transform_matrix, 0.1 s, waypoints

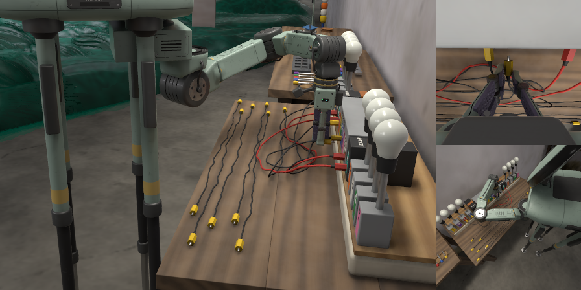R 568 -205 98, 1 0 -100, -41 -91 0, 14. Base. Camera -55 -1389 588, 25 90 -37, 97 -26 2
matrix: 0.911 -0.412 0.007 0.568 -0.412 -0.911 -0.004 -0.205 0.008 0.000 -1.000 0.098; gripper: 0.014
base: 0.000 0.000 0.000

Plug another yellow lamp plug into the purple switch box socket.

matrix: 0.910 -0.415 0.005 0.576 -0.415 -0.910 0.003 -0.209 0.003 -0.005 -1.000 0.098; gripper: 0.000
